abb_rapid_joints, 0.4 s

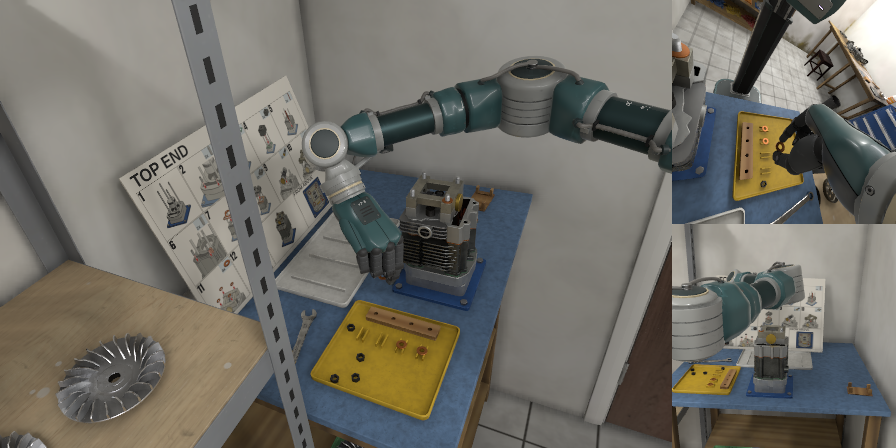R joints 95 28 -102 65 132 -100 -113, 541 -100 937, -2 0 -100, -87 50 1, 7, tips 15 32 124, 15 63 125, 6 44 72, -10 40 65, -21 39 58. Torso joints 643. Base. Camera 308 440 1443, 41 -72 -57, -90 -43 -10
MoveAbsJ [95.1,27.9,-101.8,64.7,132.2,-99.6,-113.1], vmax, fine, tool0;
g_MoveTo 6.8;
Set_thumb [15.2,31.6,124.5];
Set_index [15.3,62.9,125.3];
Set_middle [6.4,43.8,72.4];
Set_ring [-9.8,39.9,64.8];
Set_little [-21.0,39.0,58.1];
Set_torso [643.1];
Set_base [0.0,0.0,0.0];

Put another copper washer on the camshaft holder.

MoveAbsJ [102.0,41.3,-99.9,70.3,136.5,-94.6,-93.0], vmax, fine, tool0;
g_MoveTo 5.3;
Set_thumb [15.1,33.1,124.2];
Set_index [15.3,61.5,124.9];
Set_middle [6.3,43.8,72.3];
Set_ring [-9.9,40.0,64.8];
Set_little [-21.0,39.0,58.3];
Set_torso [643.9];
